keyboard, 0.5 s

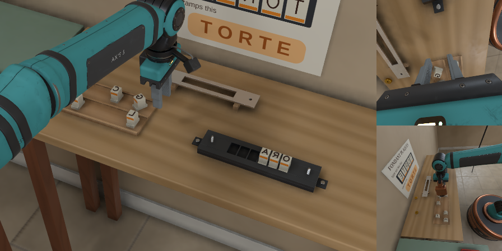R -42 811 893, 1 100 0, -40 0 -92, 35. Camera 897, 2 71 70, 100 -2 0

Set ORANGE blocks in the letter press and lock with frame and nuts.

> a123 f9 w67
